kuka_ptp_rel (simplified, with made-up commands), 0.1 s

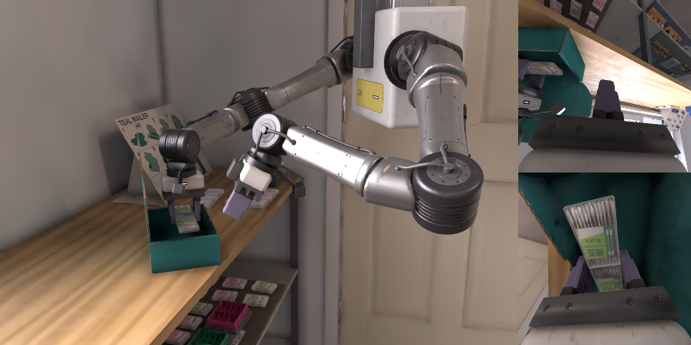R joints 67 -9 -80 51 65 -86 140, 572 113 85, 0 0 -100, 99 14 0, 46. L joints 23 58 -31 127 42 -82 44, 465 316 161, 50 -3 -86, 7 100 1, 0. Torso joints 374. Base. Camera 518 1241 483, -11 -96 -26, -99 12 -2

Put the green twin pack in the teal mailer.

R: PTP_REL {A1 -0.98, A2 -0.75, A3 -0.19, A4 -2.10, A5 -0.66, A6 1.35, A7 -1.02}
R: GRIP(34.6)
L: PTP_REL {A1 0.04, A2 -0.02, A3 0.00, A4 -0.05, A5 0.01, A6 0.00, A7 -0.03}
L: GRIP(0.1)
